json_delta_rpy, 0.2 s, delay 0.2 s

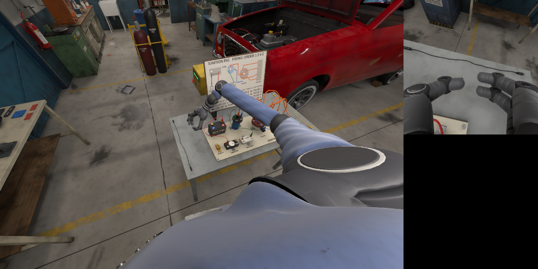R 777 -262 942, 2 64 -77, 99 7 8, 23, tips 0 -24 159, 15 22 160, -15 22 160. Base. Camera 125 -41 1722, 55 -26 -79, -43 -90 0

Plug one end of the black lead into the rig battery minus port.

{"arm": {"position": {"x": 18.3, "y": 10.5, "z": -4.7}, "rotation": {"roll": -3.8, "pitch": -0.4, "yaw": 6.2}}}
